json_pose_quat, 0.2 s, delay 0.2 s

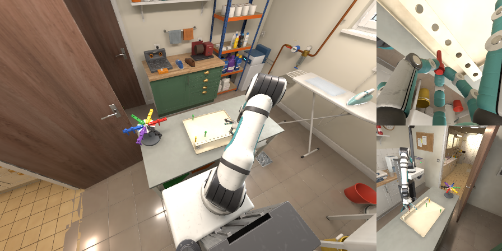R 401 -413 112, 0 0 -100, -17 -99 0, 11, tips 0 -13 144, 106 -35 135, 8 11 145, -8 11 145, -102 -33 138. Base. Camera 12 154 933, 58 -24 -78, -39 -92 0
{"arm": {"position": [0.401, -0.413, 0.112], "rotation": [0.001, -0.996, 0.085, 0.000], "gripper": 0.011, "thumb": [0.000, -0.013, 0.144], "index": [0.106, -0.035, 0.135], "middle": [0.008, 0.011, 0.145], "ring": [-0.008, 0.011, 0.145], "little": [-0.102, -0.033, 0.138]}, "base": [0.000, 0.000, 0.000]}

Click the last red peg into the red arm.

{"arm": {"position": [0.429, -0.368, 0.202], "rotation": [0.000, -1.000, -0.013, -0.001], "gripper": 0.013, "thumb": [0.000, 0.016, 0.121], "index": [0.100, -0.033, 0.140], "middle": [-0.007, -0.011, 0.125], "ring": [0.008, -0.012, 0.124], "little": [-0.100, -0.032, 0.140]}}
